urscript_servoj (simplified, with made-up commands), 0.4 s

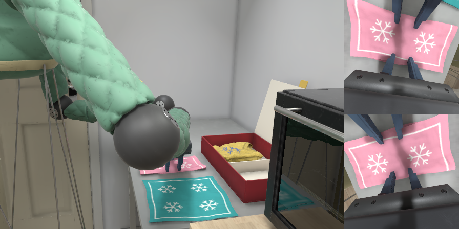R joints 32 41 -76 110 46 -66 -18, 532 -72 16, 3 26 -96, 100 -9 0, 34. L joints 3 16 -34 107 30 -91 -57, 534 23 17, -2 -29 -96, -100 9 0, 34. Torso joints 938. Base. Camera 199 -1071 506, 30 92 -26, 95 -31 1
right: servoj([0.5670, 0.7091, -1.3208, 1.9146, 0.8026, -1.1540, -0.3219])
right: rq_move(175)
left: servoj([0.0562, 0.2872, -0.5900, 1.8691, 0.5200, -1.5811, -0.9939])
left: rq_move(175)
set_torso([0.938])
set_base([0.000, 0.000, 0.0000])

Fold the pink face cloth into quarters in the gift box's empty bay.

right: servoj([0.5658, 0.7084, -1.3211, 1.9117, 0.8032, -1.1512, -0.3236])
right: rq_move(182)
left: servoj([0.0556, 0.2870, -0.5909, 1.8648, 0.5190, -1.5780, -0.9952])
left: rq_move(188)
